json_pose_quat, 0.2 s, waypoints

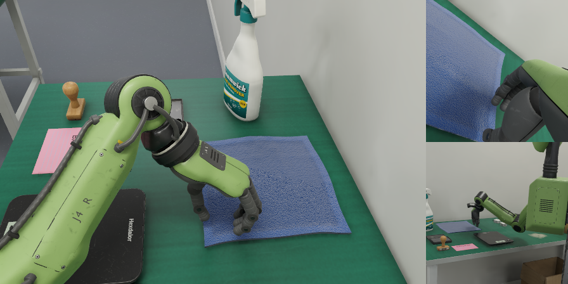R 523 -451 840, -9 -9 -99, 57 -82 2, 36, tips 15 22 124, 21 72 125, 4 72 125, -12 73 122. Camera 245 -650 1294, 58 46 -67, 63 -77 2
{"arm": {"position": [0.523, -0.451, 0.840], "rotation": [0.031, 0.952, 0.298, -0.056], "gripper": 0.036, "thumb": [0.015, 0.022, 0.124], "index": [0.021, 0.072, 0.125], "middle": [0.004, 0.072, 0.125], "ring": [-0.012, 0.073, 0.122]}}

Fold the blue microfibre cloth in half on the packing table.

{"arm": {"position": [0.525, -0.450, 0.835], "rotation": [0.031, 0.952, 0.300, -0.056], "thumb": [0.015, 0.021, 0.124]}}
